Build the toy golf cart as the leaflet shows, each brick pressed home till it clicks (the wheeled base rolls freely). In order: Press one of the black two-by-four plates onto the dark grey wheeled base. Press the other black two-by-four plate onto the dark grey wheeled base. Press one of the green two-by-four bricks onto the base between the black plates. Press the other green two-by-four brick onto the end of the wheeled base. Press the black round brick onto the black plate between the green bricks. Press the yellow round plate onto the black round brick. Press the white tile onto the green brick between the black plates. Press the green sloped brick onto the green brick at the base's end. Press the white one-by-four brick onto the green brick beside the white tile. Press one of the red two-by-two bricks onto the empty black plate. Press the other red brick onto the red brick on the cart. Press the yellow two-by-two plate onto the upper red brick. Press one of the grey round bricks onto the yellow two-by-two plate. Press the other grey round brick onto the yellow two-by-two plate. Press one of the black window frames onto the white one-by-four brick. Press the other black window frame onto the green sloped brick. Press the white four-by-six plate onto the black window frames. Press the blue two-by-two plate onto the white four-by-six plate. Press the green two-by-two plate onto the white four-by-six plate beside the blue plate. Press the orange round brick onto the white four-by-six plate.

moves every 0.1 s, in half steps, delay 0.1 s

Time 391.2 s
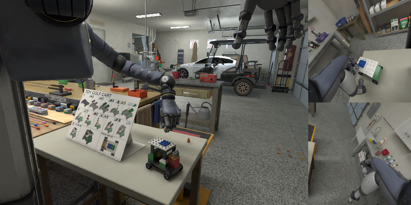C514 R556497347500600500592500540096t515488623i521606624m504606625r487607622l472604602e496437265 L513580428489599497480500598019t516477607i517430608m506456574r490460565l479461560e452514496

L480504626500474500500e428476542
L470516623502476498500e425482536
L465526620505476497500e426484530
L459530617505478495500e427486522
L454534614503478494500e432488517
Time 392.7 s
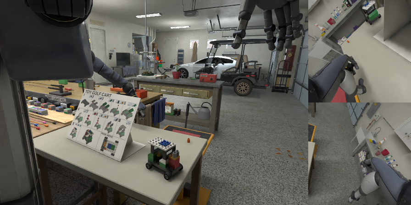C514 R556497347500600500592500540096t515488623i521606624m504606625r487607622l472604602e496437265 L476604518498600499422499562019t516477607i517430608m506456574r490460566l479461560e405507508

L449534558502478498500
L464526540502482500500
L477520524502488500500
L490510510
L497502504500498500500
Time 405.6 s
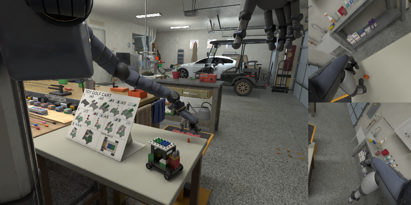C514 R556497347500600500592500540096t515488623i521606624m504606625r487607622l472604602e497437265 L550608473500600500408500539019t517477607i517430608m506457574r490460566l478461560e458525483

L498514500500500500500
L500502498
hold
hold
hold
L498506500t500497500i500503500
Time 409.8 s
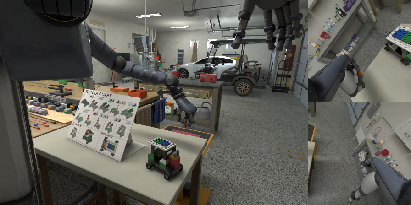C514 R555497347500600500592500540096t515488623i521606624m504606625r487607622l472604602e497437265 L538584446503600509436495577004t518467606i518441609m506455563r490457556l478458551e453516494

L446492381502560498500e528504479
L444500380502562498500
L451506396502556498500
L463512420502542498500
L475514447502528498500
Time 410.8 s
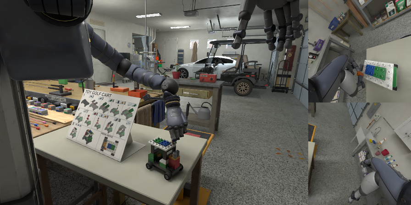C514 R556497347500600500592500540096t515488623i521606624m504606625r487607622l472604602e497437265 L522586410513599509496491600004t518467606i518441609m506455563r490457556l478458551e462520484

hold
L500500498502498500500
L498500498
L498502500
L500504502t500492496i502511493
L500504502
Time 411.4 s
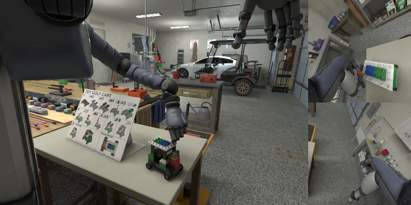C514 R556497347500600500592500540096t515488623i521606624m504606625r487607622l472604602e497437265 L521587410513599510495491599004t518467606i518441609m506455563r490457556l478458551e463520484

L500504500
L500504500
L502502500500500502500
L502502502493500507500
L503502505486500512500
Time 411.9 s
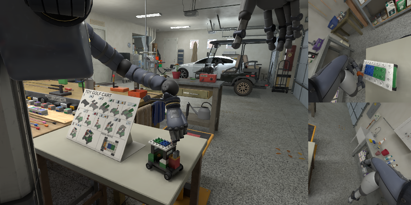C514 R556497347500600500592500540096t515488623i521606624m504606625r487607622l472604602e497437265 L522588410512599509495491600004t518467606i518441608m506455563r490457556l478458551e463520483

L503502505483500515500
L502502502485500516500
L502504502490500508500t500494497i502510495
L500506502t500497498i502507496
L500508500t500496498i502508496
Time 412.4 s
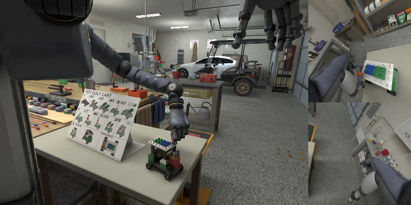C514 R556497347500600500592500540096t515488623i521606624m504606625r487607622l472604602e497437265 L522588410501600497495503600004t518467606i518441608m506455563r490457556l478458551e462522482

Lt500495497i502509495
L498504500t500494497i501510494
Lt500493497i501511494
hold
hold
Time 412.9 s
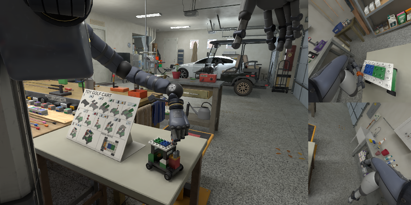C514 R556497347500600500592500540096t515488623i521606624m504606625r487607622l472604602e497437265 L522589410501600497496503600004t517467606i518441608m506455563r490457556l478458551e462522482

L500502500t501492496
L500500500
hold
hold
hold
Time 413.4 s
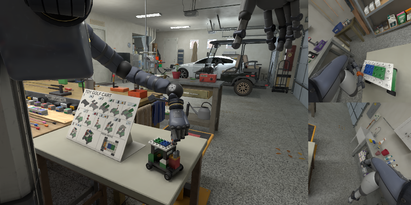C514 R556497347500600500592500540096t515488623i521606624m504606625r487607622l472604602e497437265 L522589410501600497496503600004t517467606i518441608m506455563r490457556l478458551e462522482

hold
Lt500496498i501506497
Lt500500499i500501500
Lt500502500i500499500
Lt500503500i500497500
Lt500504501i500496500
Lt500508500i499491499m500501503r500501502l500501501
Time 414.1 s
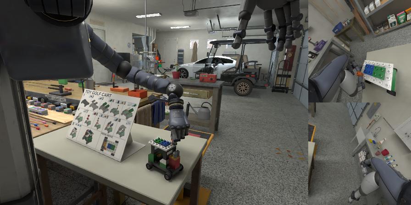C514 R556497347500600500592500540096t515488623i521606624m504606625r487607622l472604602e497437265 L522589410501600497496503600007t517469606i518440608m506455563r490457556l478458551e462522482

Lt499508501i498490499m500501506r501503503l501503503
Lm500500506r500502506l500501504
Lt500501500m500500506r500501504l501501503
Lt500500499i500499500m500501505l501501505
Lm500501504r500500502
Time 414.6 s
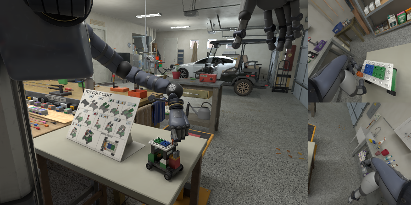C514 R556497347500600500592500540096t515488623i521606624m504606625r487607622l472604602e497437265 L522589410501600497496503600021t516478607i517429608m506455569r490460560l478460554e462522482

Lr500500502l500500504
Lr500500502l500500502
Lr500500502
L500496500r500500502
L500492500r500500502
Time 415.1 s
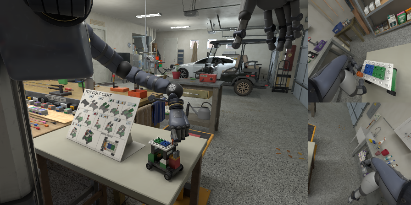C514 R556497347500600500592500540096t515488623i521606624m504606625r487607622l472604602e497437265 L522589410501600497496503600021t517478606i517428608m506457574r490460565l478461559e462522482

L500482500
L500470500
L500458500
L500448500e509474516
L500446502
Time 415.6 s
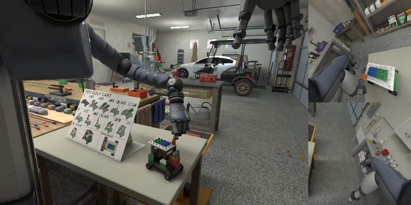C514 R556497347500600500592500540096t515488623i521606624m504606625r487607622l472604602e497437265 L522581410502600497496503600021t517478606i517428608m506457574r490460566l479461560e463520484

L500452500
L500462500
L498474500
L500486500
L500494500
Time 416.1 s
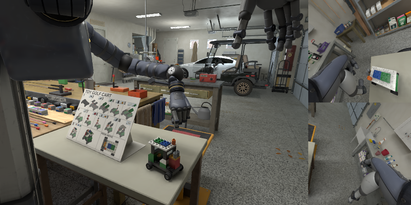C514 R556497347500600500592500540096t515488623i521606624m504606625r487607622l472604602e497437265 L522570410502600497496503600021t517478606i517428608m506457574r490460566l479461560e464515487

hold
hold
hold
hold
hold
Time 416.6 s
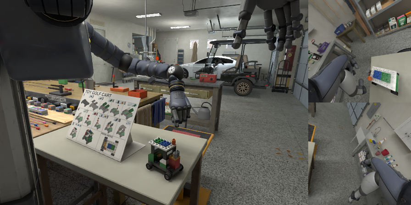C514 R556497347500600500592500540096t515488623i521606624m504606625r487607622l472604602e497437265 L522570410501600497496503600021t517478606i517428608m506457574r490460566l479461560e464514487

hold
hold
hold
hold
hold
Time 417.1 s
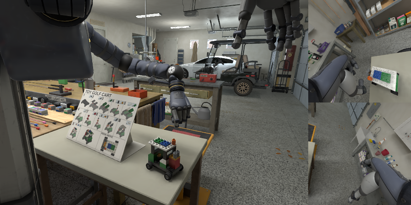C514 R556497347500600500592500540096t515488623i521606624m504606625r487607622l472604602e497437265 L522570410501600497496503600021t517478606i517428608m506457574r490460566l479461560e464514487

done
